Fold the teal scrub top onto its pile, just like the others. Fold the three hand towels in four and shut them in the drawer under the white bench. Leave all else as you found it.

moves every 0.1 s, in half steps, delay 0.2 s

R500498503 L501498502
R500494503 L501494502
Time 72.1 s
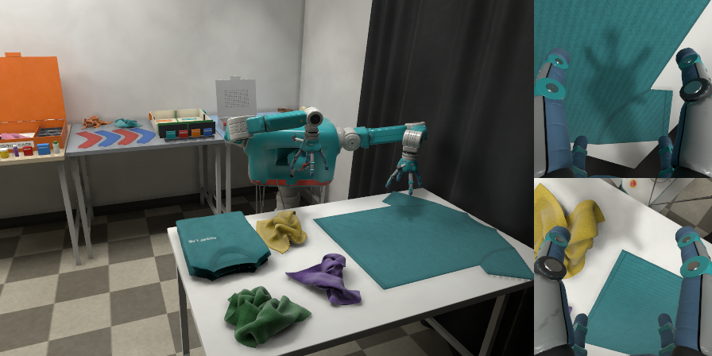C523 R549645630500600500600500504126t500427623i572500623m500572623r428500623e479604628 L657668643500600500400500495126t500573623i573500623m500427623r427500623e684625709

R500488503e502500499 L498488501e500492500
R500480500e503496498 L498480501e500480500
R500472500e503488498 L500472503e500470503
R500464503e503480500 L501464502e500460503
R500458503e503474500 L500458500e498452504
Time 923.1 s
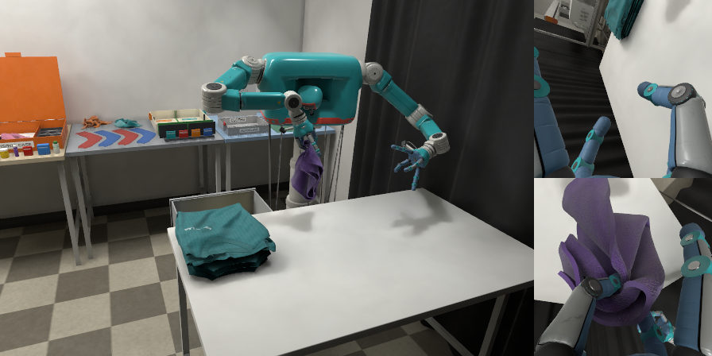C523 R550622620540591504584461537003t500493624i576500622m500509624r425500622e458571613 L638636609419536455468536588045t500529623i596500608m500471623r405500610e683607705

R531484482483466501500 L493494505505502515500
R532484484482466499500 L493494505505502515500
R534484483482466499500 L494496507507502517500
R533484481483466501500 L494496507507502517500
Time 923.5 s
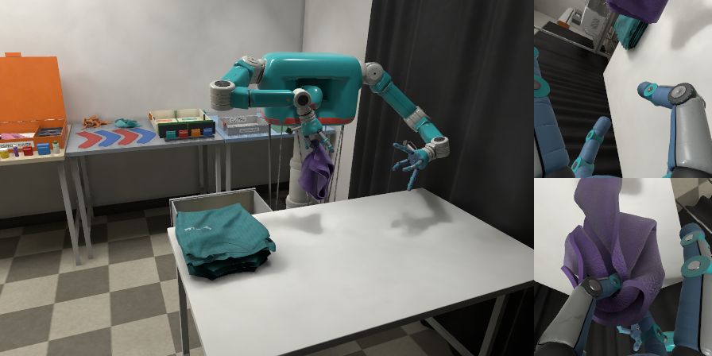C523 R558619615539592502570469564003t500493624i576500622m500509624r425500622e465568610 L636635609413527458465527590045t500529623i596500608m500471623r405500610e681609704

R531484480483466501500 L493494505507502517500
R531484480483466501500 L493494505507502517500
R531484480483466501500 L492492508505502517500
R531484482483466501500 L492494508505502517500
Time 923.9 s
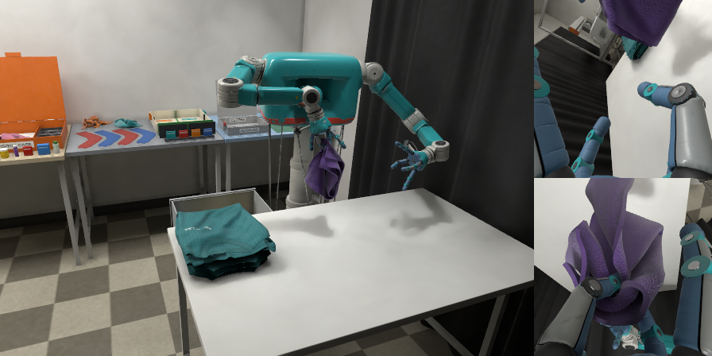C523 R564616611538592501554477581003t500493624i576500622m500509624r425500622e473565608 L635635610410520460463518591045t500529623i596500608m500471623r405500610e679611703

R531484482482466499500 L494494507506502515500
R531486480482466499500 L494492507506502515500
R530486478483468501500 L492494508505502517500
R527486482485470500500 L492494508505502517500
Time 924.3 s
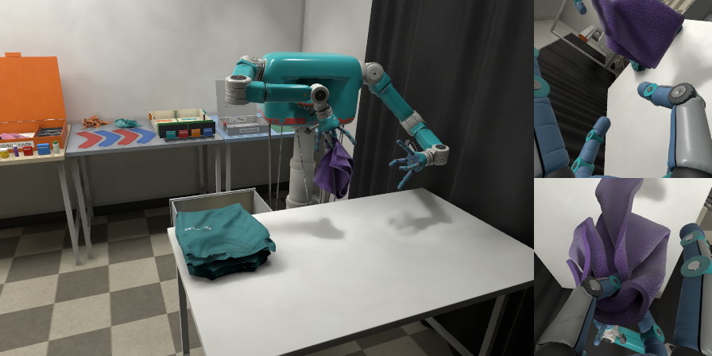C523 R571614606538593499532488594003t500493624i576500622m500509624r425500622e480562607 L634634611408510462463510592045t500529623i596500608m500471623r405500610e677613703

R522486486487474499500 L496494506506502513500e497502499
R517490488489480500500 L496496506504502509500
R512492493492486501500 L495496504502500506500
R506494498496492500500 L497496503
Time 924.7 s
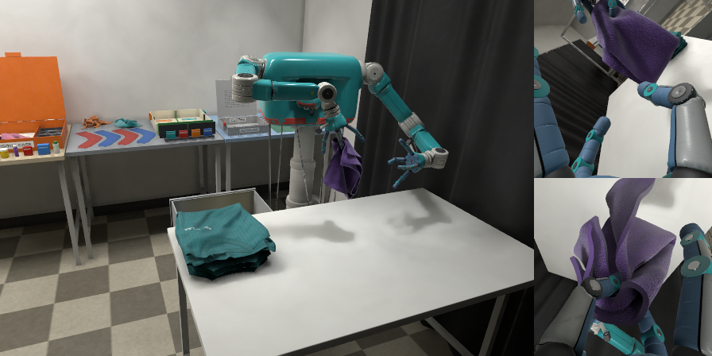C523 R577611602538593498510498599003t500493624i576500622m500509624r425500622e485560607 L633633613407501464464502593045t500529623i596500608m500471623r405500610e675615702

hold
hold
hold
hold
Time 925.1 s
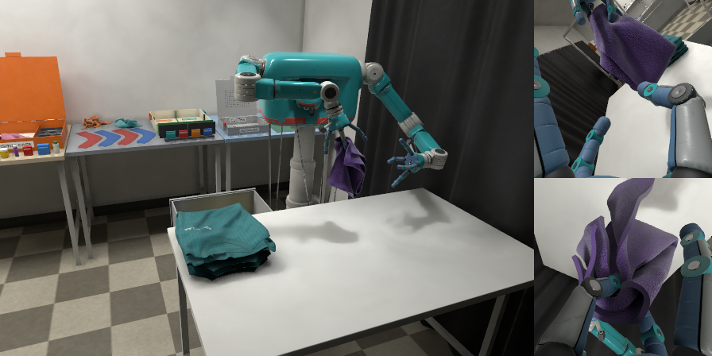C523 R578611601538592497507500600003t500493624i576500622m500509624r425500622e486560607 L632632613407500464464501593045t500529623i596500608m500471623r405500610e675615703

E511495
E537486
E572474
E602464
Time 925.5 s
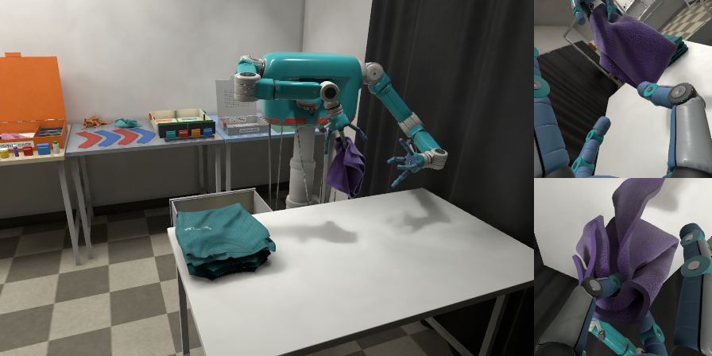C523 R578611601538592497507500600003t500493624i576500622m500509624r425500622e486560607 L632632613407500464464501593045t500529623i596500608m500471623r405500610e675615703

E619458
E618458
E599465
E565477
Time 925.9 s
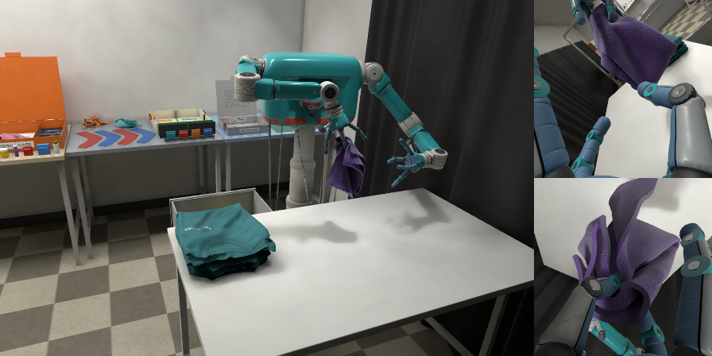C523 R578611601538592497507500600003t500493624i576500622m500509624r425500622e486560607 L632632613407500464464501593045t500529623i596500608m500471623r405500610e675615703

hold
hold
hold
hold
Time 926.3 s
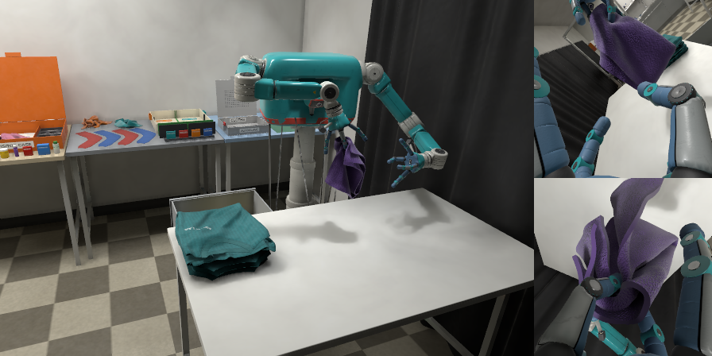C523 R578611601538592497507500600003t500493624i576500622m500509624r425500622e486560607 L632632613407500464464501593045t500529623i596500608m500471623r405500610e675615703

hold
hold
hold
hold
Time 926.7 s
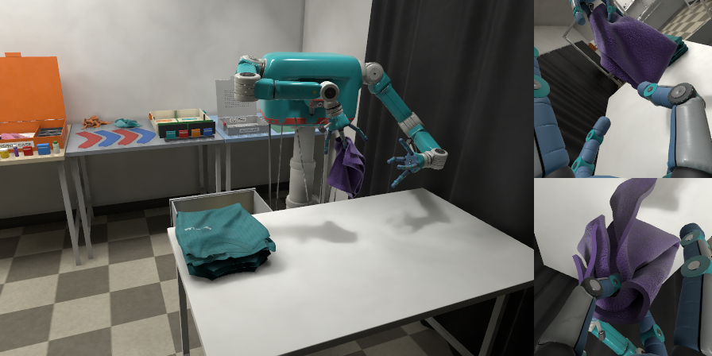C523 R578611601538592497507500600003t500493624i576500622m500509624r425500622e486560607 L632632613407500464464501593045t500529623i596500608m500471623r405500610e675615703

hold
hold
hold
hold
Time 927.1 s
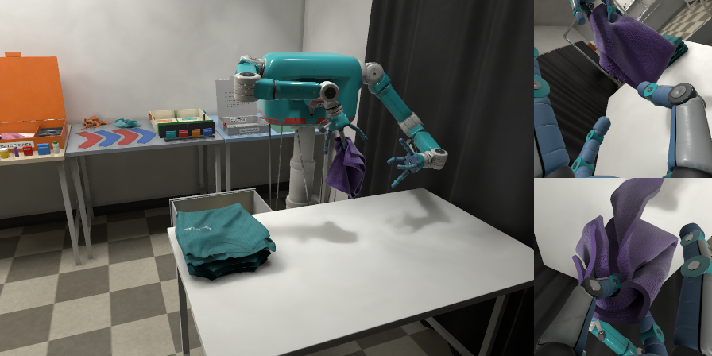C523 R578611601538592497507500600003t500493624i576500622m500509624r425500622e486560607 L632632613407500464464501593045t500529623i596500608m500471623r405500610e675615703

hold
hold
hold
hold
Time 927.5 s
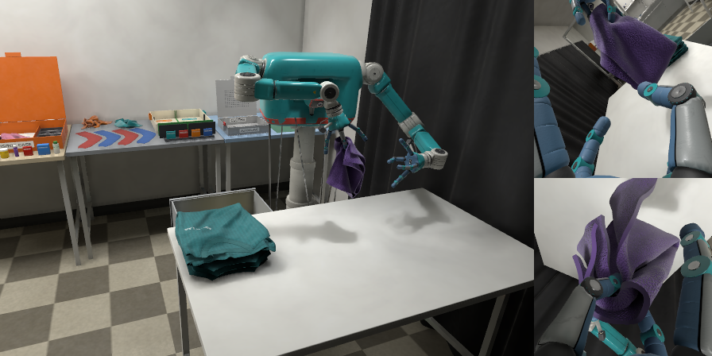C523 R578611601538592497507500600003t500493624i576500622m500509624r425500622e486560607 L632632613407500464464501593045t500529623i596500608m500471623r405500610e675615703

hold
hold
hold
hold
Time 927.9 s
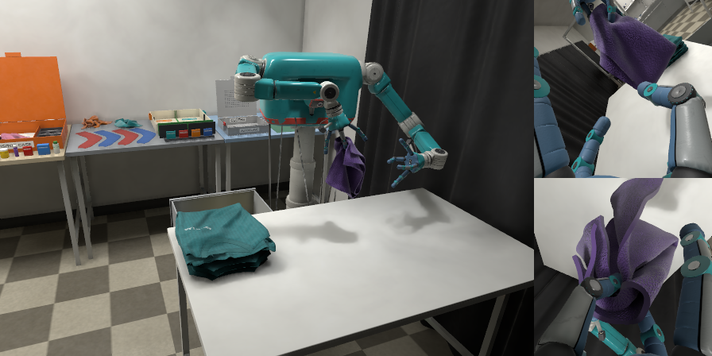C523 R578611601538592497507500600003t500493624i576500622m500509624r425500622e486560607 L632632613407500464464501593045t500529623i596500608m500471623r405500610e675615703

hold
hold
hold
hold
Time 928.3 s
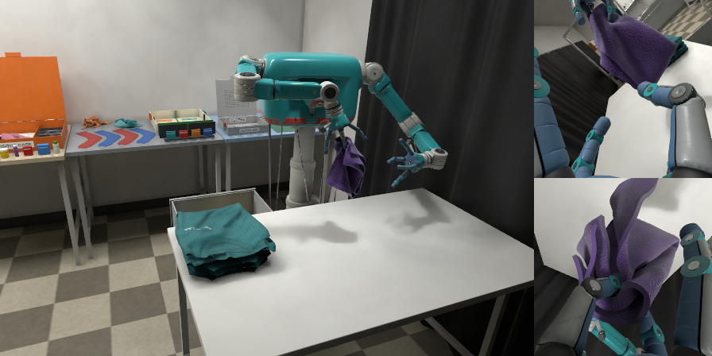C523 R578611601538592497507500600003t500493624i576500622m500509624r425500622e486560607 L632632613407500464464501593045t500529623i596500608m500471623r405500610e675615703

hold
hold
hold
hold
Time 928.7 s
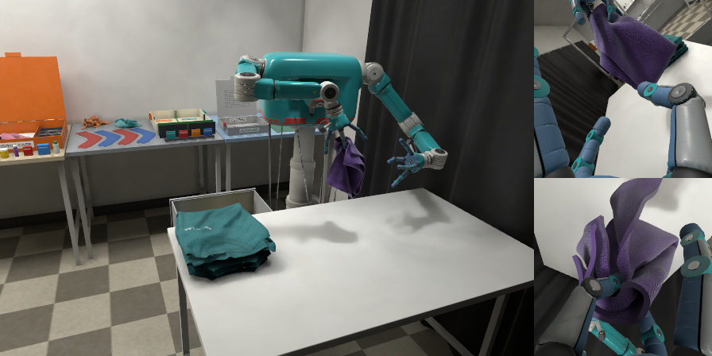C523 R578611601538592497507500600003t500493624i576500622m500509624r425500622e486560607 L632632613407500464464501593045t500529623i596500608m500471623r405500610e675615703

hold
hold
hold
hold
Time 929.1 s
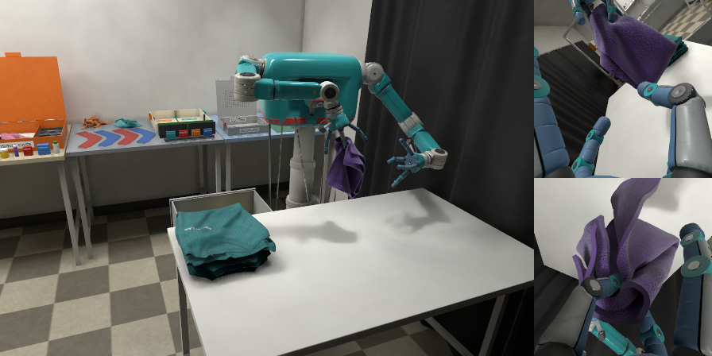C523 R578611601538592497507500600003t500493624i576500622m500509624r425500622e486560607 L632632613407500464464501593045t500529623i596500608m500471623r405500610e675615703

hold
hold
hold
hold
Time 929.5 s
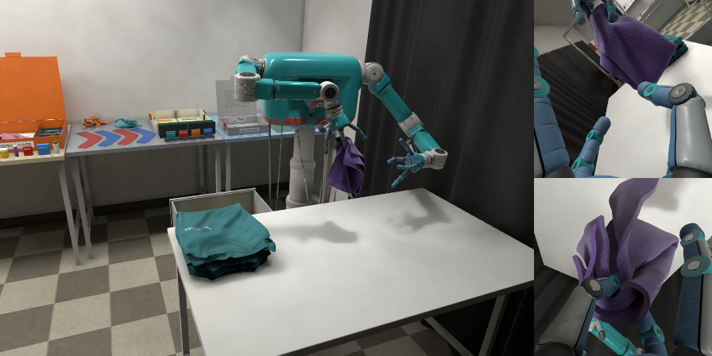C523 R578611601538592497507500600003t500493624i576500622m500509624r425500622e486560607 L632632613407500464464501593045t500529623i596500608m500471623r405500610e675615703

hold
hold
hold
hold
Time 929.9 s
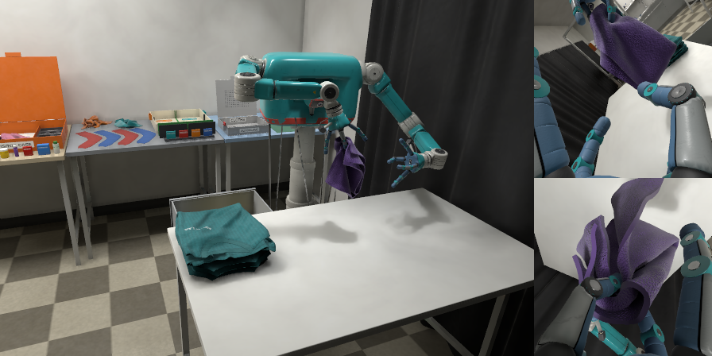C523 R578611601538592497507500600003t500493624i576500622m500509624r425500622e486560607 L632632613407500464464501593045t500529623i596500608m500471623r405500610e675615703

hold
hold
hold
hold
